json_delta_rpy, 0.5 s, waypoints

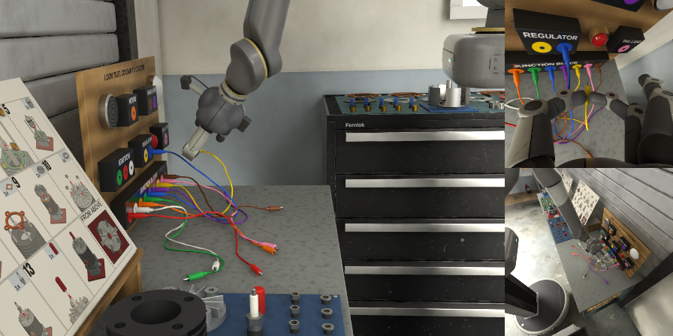R 680 -36 151, 60 -35 -72, -15 -93 33, 2, tips 0 -15 159, 30 95 176, 0 10 161, -30 95 176. Base. Camera 274 1131 411, 22 -94 -24, -97 -22 -3

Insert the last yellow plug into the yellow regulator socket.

{"arm": {"position": {"x": 31.3, "y": 61.8, "z": 9.6}, "rotation": {"roll": 1.1, "pitch": -0.2, "yaw": 16.2}, "grip": 0.00, "thumb": {"thumb_x": 0.0, "thumb_y": 24.8, "thumb_z": -19.4}, "index": {"index_x": 0.0, "index_y": 0.8, "index_z": 0.1}, "middle": {"middle_x": 0.0, "middle_y": -36.0, "middle_z": -29.0}, "ring": {"ring_x": 0.0, "ring_y": -0.3, "ring_z": 0.1}}, "base": {"forward": -0.1, "left": 0.0, "turn_left": 0.0}}
